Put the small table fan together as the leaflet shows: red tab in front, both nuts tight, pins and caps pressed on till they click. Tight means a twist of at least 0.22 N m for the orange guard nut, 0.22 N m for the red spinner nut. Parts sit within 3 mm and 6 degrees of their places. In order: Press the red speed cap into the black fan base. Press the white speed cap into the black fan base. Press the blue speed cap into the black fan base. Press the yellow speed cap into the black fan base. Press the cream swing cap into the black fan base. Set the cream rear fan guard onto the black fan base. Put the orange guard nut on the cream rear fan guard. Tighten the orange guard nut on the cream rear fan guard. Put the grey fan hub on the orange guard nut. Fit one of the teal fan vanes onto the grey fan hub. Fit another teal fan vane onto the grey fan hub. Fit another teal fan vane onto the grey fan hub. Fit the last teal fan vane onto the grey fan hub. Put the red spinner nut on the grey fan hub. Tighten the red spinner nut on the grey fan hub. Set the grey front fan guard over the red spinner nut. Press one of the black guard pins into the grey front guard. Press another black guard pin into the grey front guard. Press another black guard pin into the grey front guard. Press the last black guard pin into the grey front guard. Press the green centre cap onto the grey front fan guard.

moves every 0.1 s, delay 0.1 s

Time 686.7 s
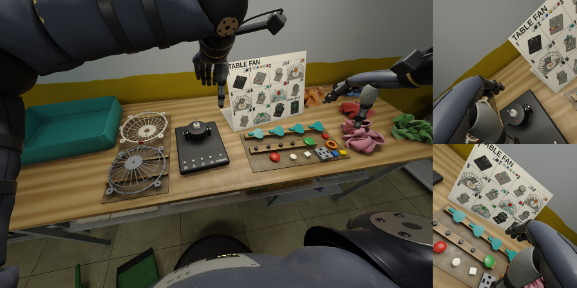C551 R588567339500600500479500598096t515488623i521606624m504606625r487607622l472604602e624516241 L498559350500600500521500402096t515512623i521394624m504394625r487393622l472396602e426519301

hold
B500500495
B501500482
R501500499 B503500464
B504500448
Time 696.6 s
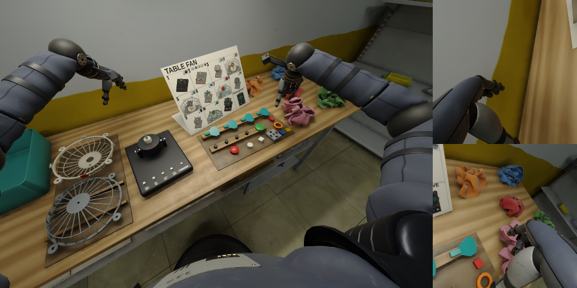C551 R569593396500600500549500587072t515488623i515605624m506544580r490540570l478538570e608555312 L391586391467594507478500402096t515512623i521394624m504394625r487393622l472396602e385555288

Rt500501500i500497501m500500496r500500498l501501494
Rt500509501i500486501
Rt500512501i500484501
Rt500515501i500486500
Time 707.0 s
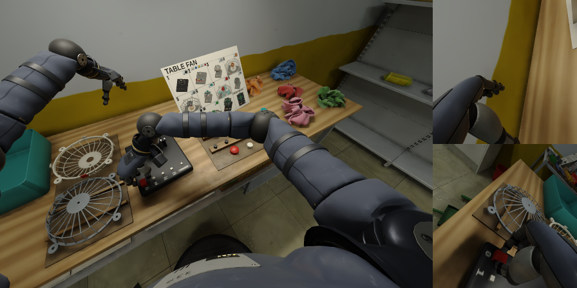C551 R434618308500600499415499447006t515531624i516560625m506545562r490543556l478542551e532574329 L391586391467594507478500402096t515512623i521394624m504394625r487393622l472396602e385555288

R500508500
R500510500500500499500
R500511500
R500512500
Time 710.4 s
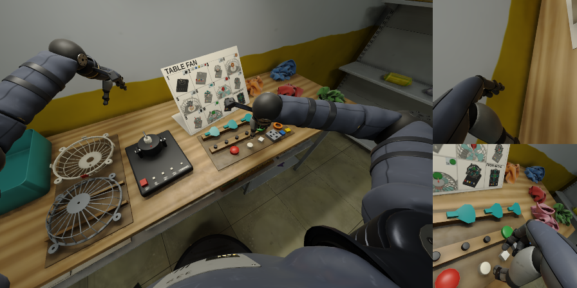C551 R541607359499600501550500587017t515524624i515569625m506543574r490540566l478539560e607563312 L391586391467594507478500402096t515512623i521394624m504394625r487393622l472396602e385555288

R520521510499515498500
R508517504
R502507501500502499500
hold
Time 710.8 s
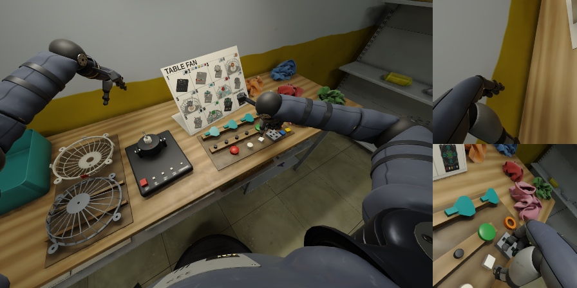C551 R549613363500600500566500575017t515524624i515569625m506543574r490540566l478539560e607565312 L391586391467594507478500402096t515512623i521394624m504394625r487393622l472396602e385555288

hold
R498512499t500499500i500501500e499501501
R497523499500499500500
R498526499
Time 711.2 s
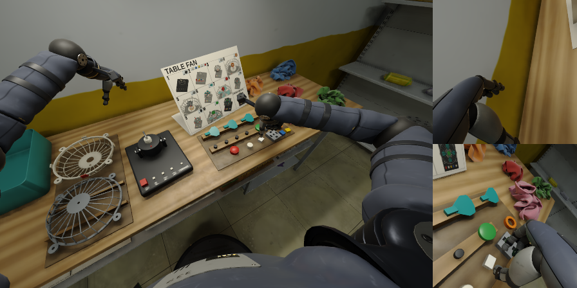C551 R549616363500600500566500575017t515524624i515569626m506543574r490540566l478539560e606566312 L391586391467594507478500402096t515512623i521394624m504394625r487393622l472396602e385555288

R499523500
R500514500
hold
hold
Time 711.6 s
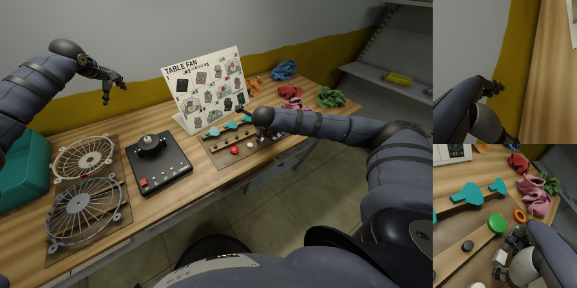C551 R548624363500600500566500575018t515523624i515570626m506543574r490540566l478539560e606569312 L391586391467594507478500402096t515512623i521394624m504394625r487393622l472396602e385555288

hold
Rt500509500i500491500
Rt500503499i500496499
Rt501511498i501489497m500500498r500500498l501501498
Rt500502499i500496499m500501500r501500500l501500500
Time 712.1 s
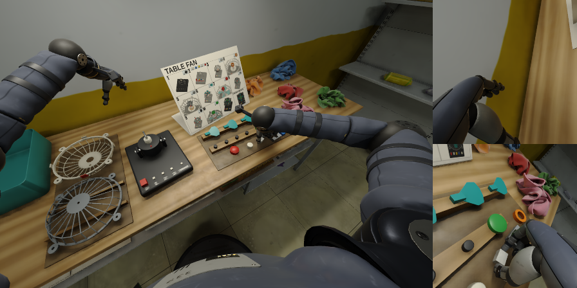C551 R548624363500600500566500575011t515528624i515565625m506543574r490540566l478539560e606569312 L391586391467594507478500402096t515512623i521394624m504394625r487393622l472396602e385555288

Rt501511498i501489498m500500498r500500499l500500499
Rt502520494i503481494m500500497r500500497l500500497
Rt503524492i504477491l501500497
Rm500500497l501501497
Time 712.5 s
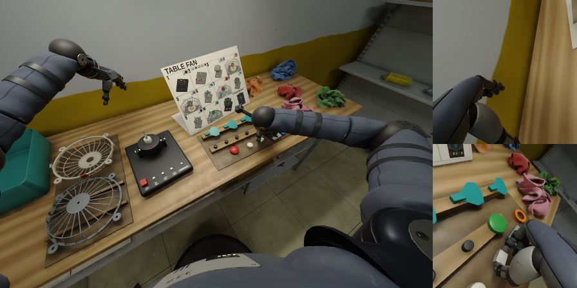C551 R548624363500600500566500575009t515529624i515563625m507544571r490540564l479539557e606569312 L391586391467594507478500402096t515512623i521394624m504394625r487393622l472396602e385555288

Ri504477491m500500497r500500497l501501498
Rm500500497l500500498
Rm500500497r500500497l500500498
hold
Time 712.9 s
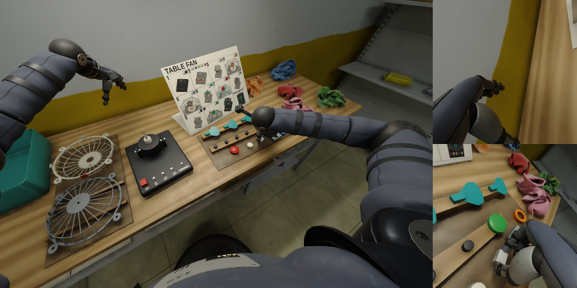C551 R548624363500600500566500575008t515530624i515563625m507544567r490540560l479540554e606569312 L391586391467594507478500402096t515512623i521394624m504394625r487393622l472396602e385555288

R500498499m500500497r500501497l500501498
R500493499
R500487500
R500482500m500501498r500501499l500501499
R500481500
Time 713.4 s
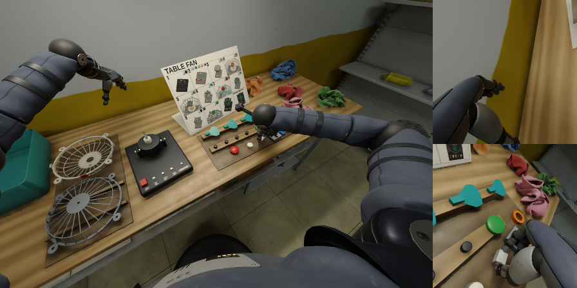C551 R548621362500600500566500575008t515530624i515563625m507544565r490541557l479540552e606568312 L391586391467594507478500402096t515512623i521394624m504394625r487393622l472396602e385555288

R500483500
R500488500r499501499l500501499
R500494500
hold
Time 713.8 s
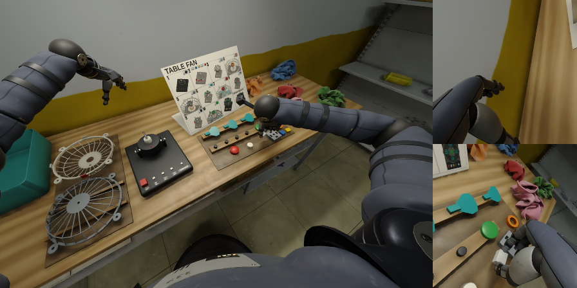C551 R548614363500600500566500575009t515530624i515563625m507545563r490542557l478542551e606566312 L391586391467594507478500402096t515512623i521394624m504394625r487393622l472396602e385555288

hold
R488493497500493500500
R474486494500486500500e493492508
R458487489500477500500
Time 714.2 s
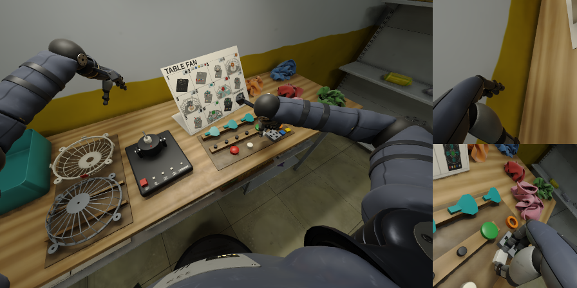C551 R547613362500600500563500578009t515530624i515563625m507545563r490542556l478542551e606565313 L391586391467594507478500402096t515512623i521394624m504394625r487393622l472396602e385555288

R445492486499470500500
R439495485499466500500
R439495484500466501500e477499516
R440495482500468501500e472497517
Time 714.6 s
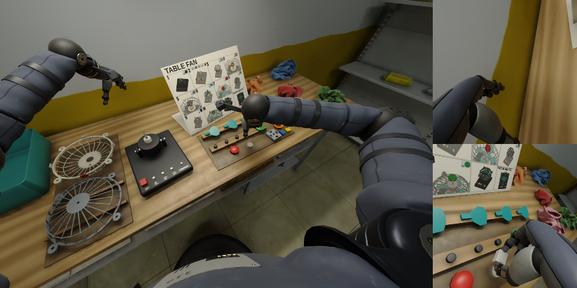C551 R525608357501600499527500596009t515530624i515563625m507545563r490542556l478542551e598564319 L391586391467594507478500402096t515512623i521394624m504394625r487393622l472396602e385555288

R440496480500470501500e469499517
R440497479500473500500e467502517
R442497477500476501500e463500516
R443497474500479501500
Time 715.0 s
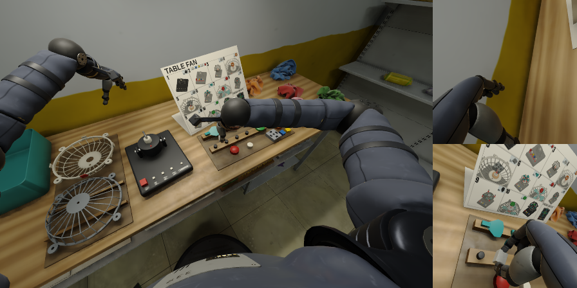C551 R496607347501600500479500598009t515530624i515563625m507545563r490542556l478542551e581564328 L391586391467594507478500402096t515512623i521394624m504394625r487393622l472396602e385556288

R444497471500482501500
R445497468500486500500
R447498466500489500500e446500508
R448498465500491501500e445498504
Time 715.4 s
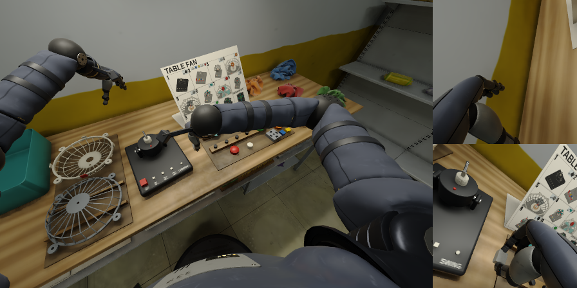C551 R472606334501600500455501589009t515530624i515563625m507545563r490542556l478542551e559564333 L391586391467594507478500402096t515512623i521394624m504394625r487393622l472396602e385555288

R449498464500493501500e443498500
R449498463500494501500
R451499464500495500500
R463505472500496500500
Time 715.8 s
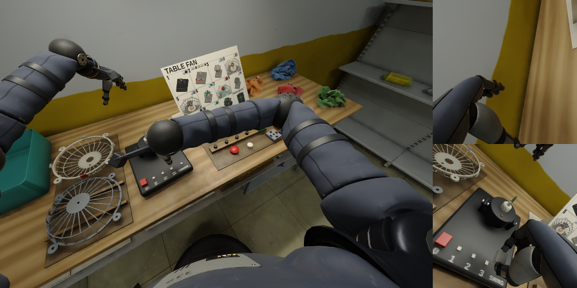C551 R453605321500600500447500585009t515530624i515563625m507545563r490542556l478542551e541563333 L391586391467594507478500402096t515512623i521394624m504394625r487393622l472396602e385555288

R476511482500497501500
R489509492
hold
hold
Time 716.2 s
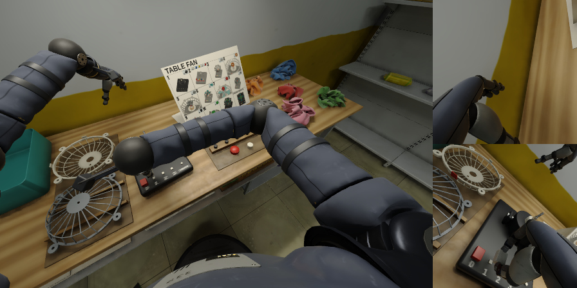C551 R441608312500600500443500582009t515530624i515563625m507545563r490542556l478542551e528566329 L391586391467594507478500402096t515512623i521394624m504394625r487393622l472396602e385555288

hold
R501506501
R502513501
R502516501
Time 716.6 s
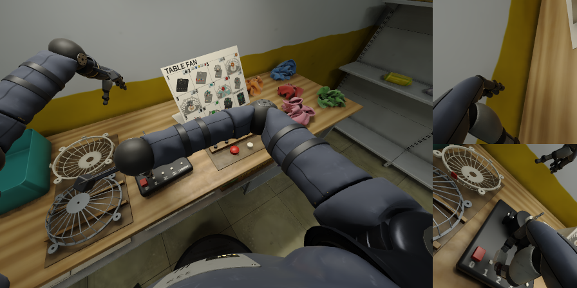C551 R442609313500600500443500582009t515530624i515563625m507545563r490542556l478542551e528566330 L391586391467594507478500402096t515512623i521394624m504394625r487393622l472396602e385555288

R501515500e502504500
R500511500
R500507500
R500505500
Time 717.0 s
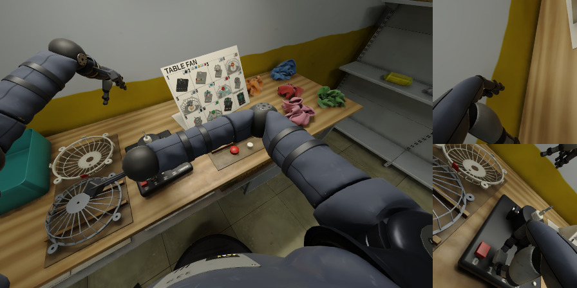C551 R442615313500600500443500582009t515530624i515563625m507545563r490542556l478542551e529569329 L391586391467594507478500402096t515512623i521394624m504394625r487393622l472396602e385555288

R501505500
R500505500
R500505500
hold
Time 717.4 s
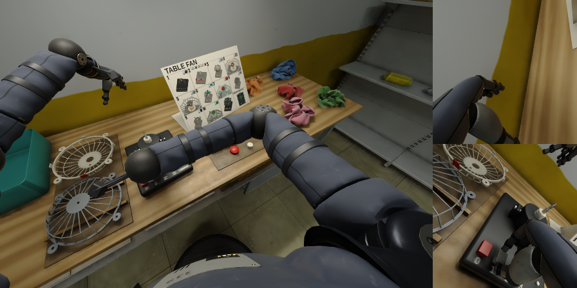C551 R442617313500600500443500582009t515530624i515563625m507545563r490542556l478542551e529570329 L391586391467594507478500402096t515512623i521394624m504394625r487393622l472396602e385555288

R501502500
hold
hold
R501504500
R501506500
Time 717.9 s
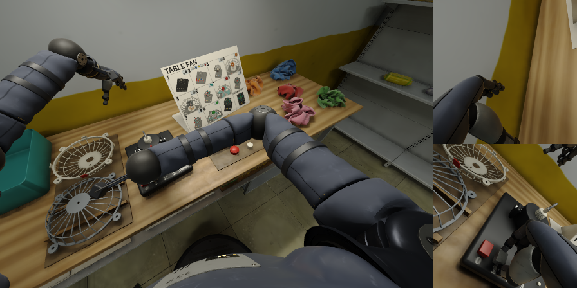C551 R442618313499600500443500582009t515530624i515563625m507545563r490542556l478542551e529570329 L391586391467594507478500402096t515512623i521394624m504394625r487393622l472396602e385555288

R501508500
R500510500
R500511501
R501512501500499499500
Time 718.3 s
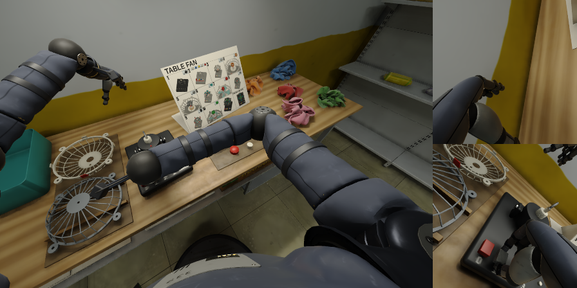C551 R441618313499600500443499582009t515530624i515562625m507545563r490542556l478542551e529571329 L391586391467594507478500402096t515512623i521394624m504394625r487393622l472396602e385555288

R501512501
hold
hold
R501505501t501512497i502488497
R501501501t500500501i500499500
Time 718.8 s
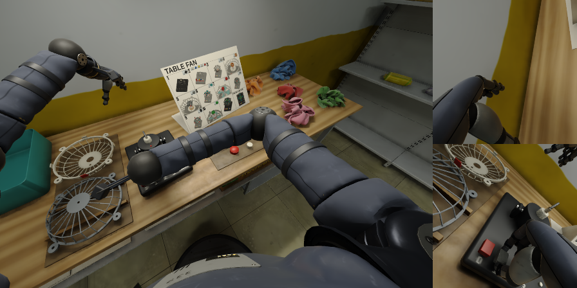C551 R441619313499600501443499582009t515530624i515562625m507545563r490542556l478542551e529571329 L391586391467594507478500402096t515512623i521394624m504394625r487393622l472396602e385555288

R501500500t500498500i500501500
R501500500t500498500i500503500
R501496500t500497499i500504500
R501489500t500496500i500505500m500500502r500499502l500499501
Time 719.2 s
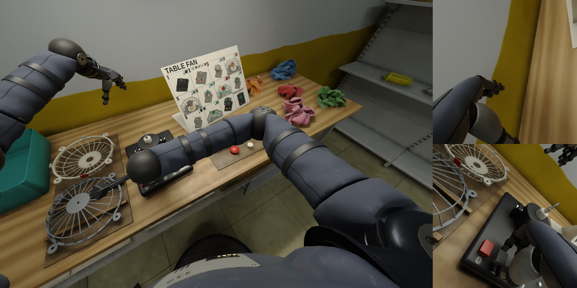C551 R442618313500600500443500582013t515527624i515564625m507545563r490542556l478542551e529571329 L391586391467594507478500402096t515512623i521394624m504394625r487393622l472396602e385555288

R503478501i500505500m500499506r501497503l501498505
R509471504r500499506l500498503e507482505
R526474512m499500506r500499504l501498505e527484509
R544481519m499500506r500500503l501499504e546489510
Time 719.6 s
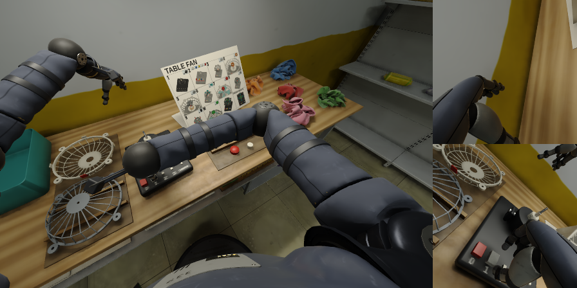C551 R444610314500600500443500582019t515523624i515570625m507544568r490540559l478540554e531567330 L391586391467594507478500402096t515512623i521394624m504394625r487393622l472396602e385555288

R555488524r500500502l501499504e560494508
R557492525r500500502l500500502e564496503
R557493525r500500502l500500502e566495497
R556493524r500500502e569494492
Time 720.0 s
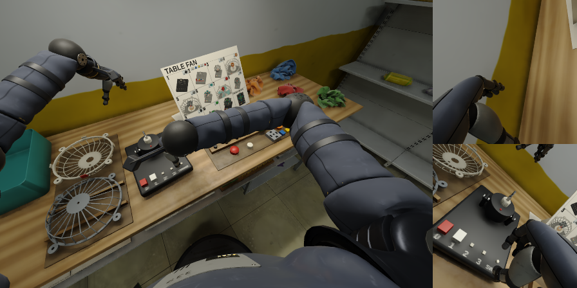C551 R464604323499600501443499582019t515523624i515571625m506544573r490540563l479539558e554564333 L391586391467594507478500402096t515512623i521394624m504394625r487393622l472396602e385555288

R557493524r500500502e568494485
R557494525e568494479
R557495525
R557496525500499499500
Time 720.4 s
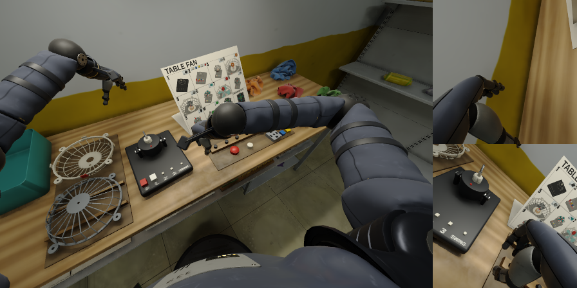C551 R492601335499600500443499582019t515523624i515571625m506544574r490540566l479539560e590560324 L391586391467594507478500402096t515512623i521394624m504394625r487393622l472396602e385555288

R557497525
R557499525
R557500525499500500500
R557501525e539494458
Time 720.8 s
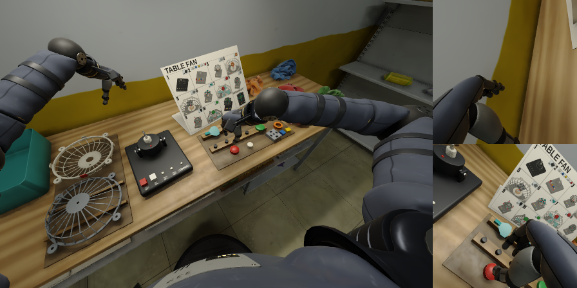C551 R513600344500600501442500581019t515523624i515571625m506544574r490540566l479539560e608559312 L391586391467594507478500402096t515512623i521394624m504394625r487393622l472396602e385555288

R557502525e531492461
R557503525500499500500
R557503525
R557504526
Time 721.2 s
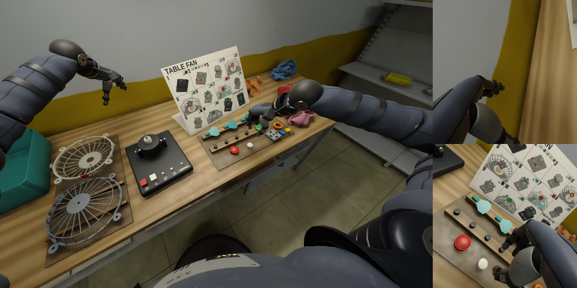C551 R538601355500600500441500581019t515523624i515571625m506544574r490540566l479539560e622557295 L391586391467594507478500402096t515512623i521394624m504394625r487393622l472396602e385555288

R557505525
R556506524
R552509523
R545514520
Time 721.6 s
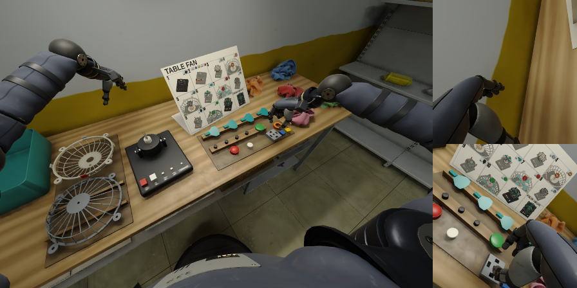C551 R565604367500600499441500581019t515523624i515571625m506544574r490540566l479539560e628556284 L391586391467594507478500402096t515512623i521394624m504394625r487393622l472396602e385555288

R529521513
R512525505
R502517501
hold
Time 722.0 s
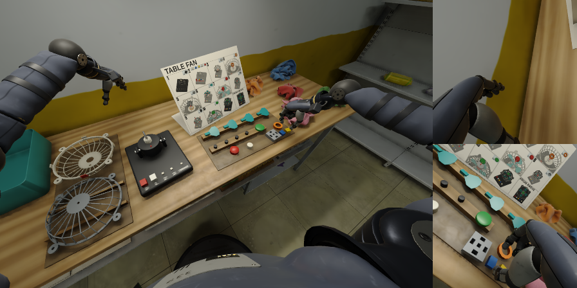C551 R575612372500600499441500581019t515523624i515571625m506544574r490540566l479539560e628557283 L391586391467594507478500402096t515512623i521394624m504394625r487393622l472396602e385555288

hold
hold
R501511502501486500500t500498500i500502500
R501523504501474500500
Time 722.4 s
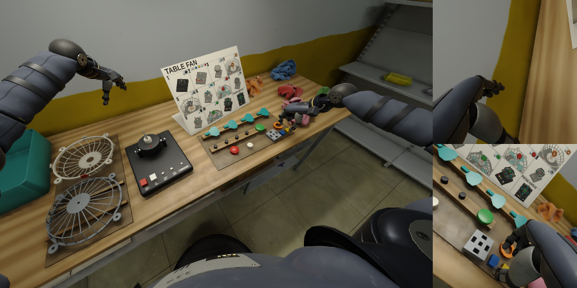C551 R576613372500600500441500581019t515523624i515571625m506544574r490540566l479539560e628558283 L391586391467594507478500402096t515512623i521394624m504394625r487393622l472396602e385555288

R501527503500480500500
R500524501500491500500
R500514500
hold
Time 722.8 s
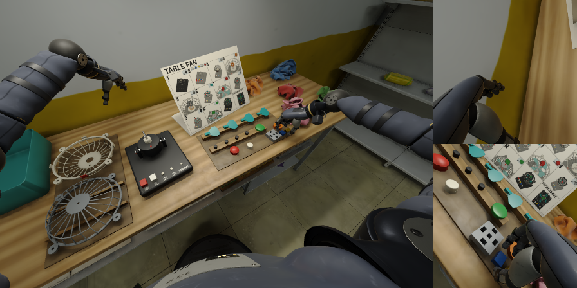C551 R576623373500600500422500563022t515521624i516573625m506544574r490540566l479539560e626561287 L391586391467594507478500402096t515512623i521394624m504394625r487393622l472396602e385555287

hold
hold
Rt500504500i500497500
Rt500512500i500489500
hold
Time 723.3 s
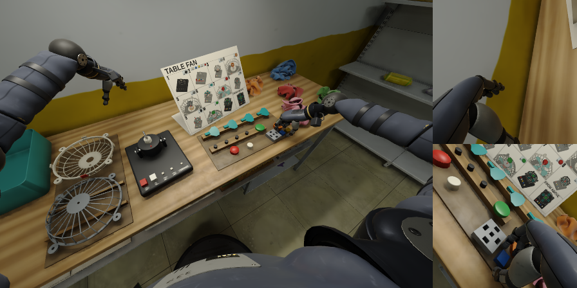C551 R576624373500600500422500562020t515523624i516572625m506544574r490540566l479539560e625561288 L391586391467594507478500402096t515512623i521394624m504394625r487393622l472396602e385555288

Rt500509500i500490500
Rt500505498i500495498l500500499
Rt502513495i502487495m500500497r500500498l500500497
Rt502522491i503479491r500500497l501500497
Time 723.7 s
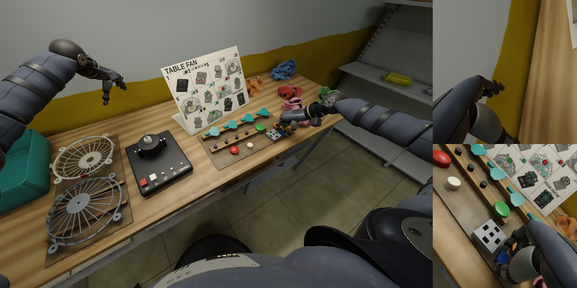C551 R576624373500600500422500562010t515529625i515565626m506544574r490540566l479539560e626561288 L391586391467594507478500402096t515512623i521394624m504394625r487393622l472396602e385555288

hold
Rt502523492i503479492m500500497r500500497l501501497
Ri504479493m500500497r500500497
Rm500500497
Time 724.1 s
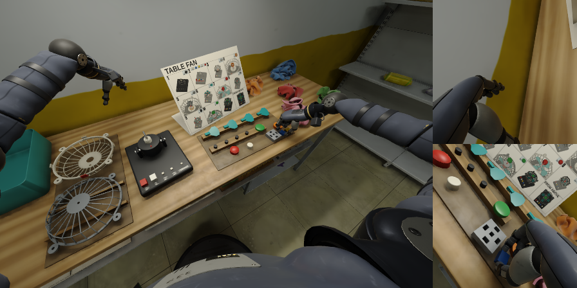C551 R576624373500600500422500562008t515530623i515564624m506544571r490540563l479539556e625561288 L391586391467594507478500402096t515512623i521394624m504394625r487393622l472396602e385555288

Rm500500497r500500497l500500498
R500499499
R500495499t505522493i502479492m500500497r500501497l500500498
R500490500
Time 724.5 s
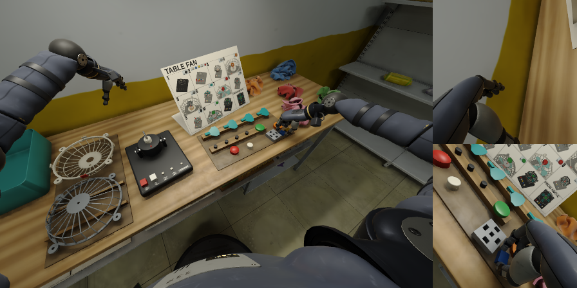C551 R576624373500600500422500562008t513531623i517564625m506544567r490540559l479540553e626561288 L391586391467594507478500402096t515512623i521394624m504394625r487393622l472396602e385555288

R500485500t506522493m500500497l500501498
R500481500
R500481500t505522492m500501498r500501499
R499485500
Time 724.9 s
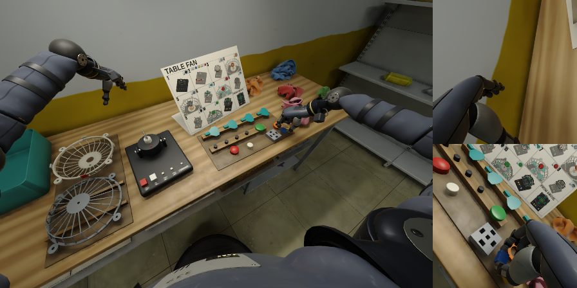C551 R576617373500600501422500563008t515531624i517564625m506544563r490541557l478541551e626560287 L391586391467594507478500402096t515512623i521394624m504394625r487393622l472396602e385555288

R499491500
Rr499501499l500501500e500496502
hold
hold
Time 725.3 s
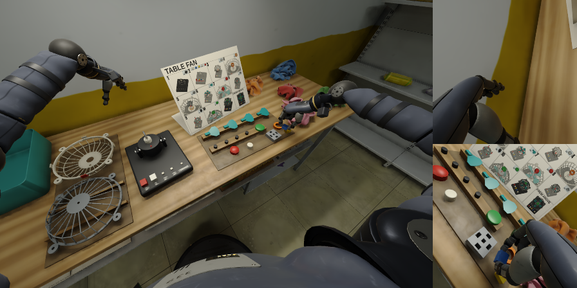C551 R576614373500600500422500562009t515531624i517564625m506545563r490542557l478541551e626559287 L391586391467594507478500402096t515512623i521394624m504394625r487393622l472396602e385555288

hold
R490492495
R477486490
R460487483
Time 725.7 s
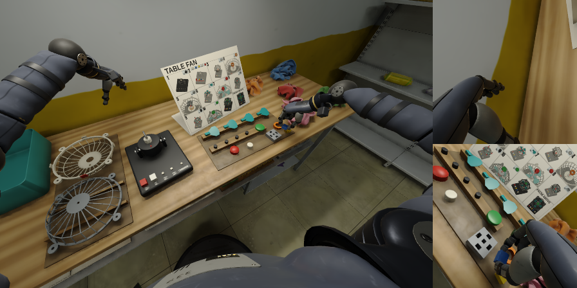C551 R574613372500600500422500562009t515531624i517564625m506545563r490542556l478542551e626558287 L391586391467594507478500402096t515512623i521394624m504394625r487393622l472396602e385555288

R448492478
R443495476
R443496476
R443496476
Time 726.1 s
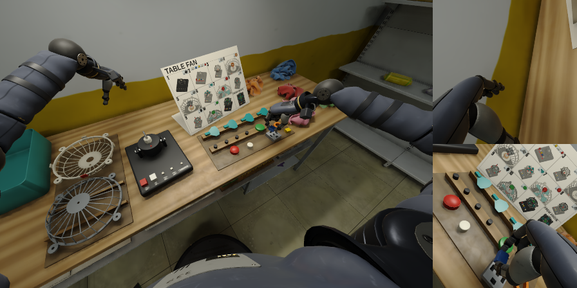C551 R554609364500600500422500562009t515531624i517564625m506545563r490542556l478542551e625558289 L391586391467594507478500402096t515512623i521394624m504394625r487393622l472396602e385555288

R442496475e486501524
R442496475e482501528
R443496475e476503532
R443497475e470505535
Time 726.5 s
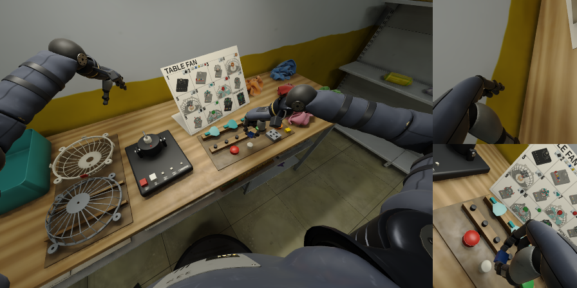C551 R527607352500600501422500562009t515531624i517564625m506545563r490542556l478542551e616560303 L391586391467594507478500402096t515512623i521394624m504394625r487393622l472396602e385555288

R443498476e464506537
R443498476e460505537
R442497476t505522492r500501500
R442497475
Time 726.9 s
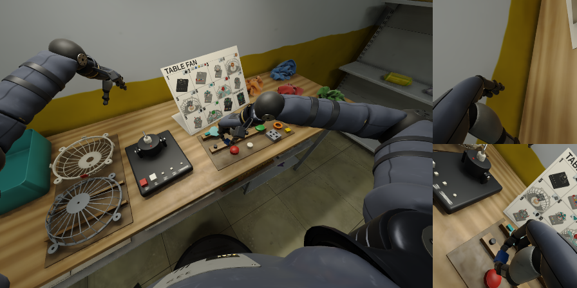C551 R505606343500600500422500562009t515531624i517564625m506545563r490542556l478542551e604561315 L391586391467594507478500402096t515512623i521394624m504394625r487393622l472396602e385555288

R443498475500501500500
R443499475e438503527
R443499475e436501522
R443498476e437500517
